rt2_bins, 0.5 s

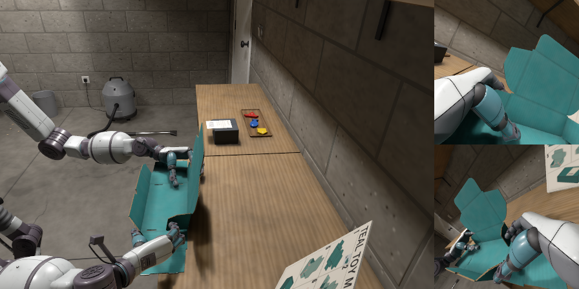R 722 -299 906, -6 93 -37, 100 6 -1, 85, tips 21 -3 155, 29 103 155, 6 101 154. L 826 -29 897, 36 -85 -38, -92 -26 -30, 57, tips 22 5 153, 29 -64 153, 6 -80 154. Base. Camera 835 -928 1568, 8 85 -51, 100 -9 1

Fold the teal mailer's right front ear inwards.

0 137 147 126 129 130 122 85 128 129 128 128 126 128 128 126 128 128 128 128 128 128 128 122 128 128 128 128 128 128 128 128 128 128 128 128
